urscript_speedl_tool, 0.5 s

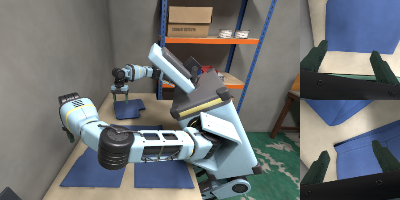R -205 490 945, 1 100 0, 99 0 -16, 78. L -321 487 527, 0 100 1, 99 0 -17, 78. Base. Camera 676, 1 45 89, 100 -1 0

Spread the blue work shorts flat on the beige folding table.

speedl(in_tool([-0.077, -0.046, 0.104, 0.01, 0.00, -0.18]), a=5) # right
rq_move(139) # right
speedl(in_tool([-0.092, -0.051, 0.104, 0.01, 0.00, -0.17]), a=5) # left
rq_move(139) # left
set_base([0.000, 0.000, 0.000])
